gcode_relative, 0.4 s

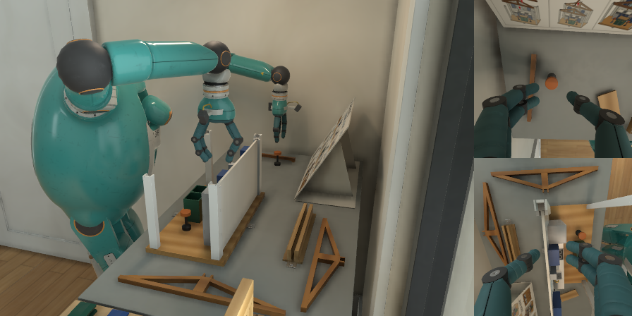R 323 -354 243, 0 0 -100, -91 41 0, 40, tips 0 -29 145, 12 28 146, -12 28 146. L 593 197 107, 0 -1 -100, -41 -91 1, 42, tips 0 30 146, 12 -29 146, -12 -29 146. Base. Camera 275 -1276 584, 10 93 -35, 99 -11 -1

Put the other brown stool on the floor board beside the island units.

T1 G91 G1 X0.0 Y0.0 Z0.0 A0.0 B0.0 C0.0 S39.9
T2 G91 G1 X0.2 Y-0.1 Z-4.4 A0.0 B0.0 C0.0 S42.0
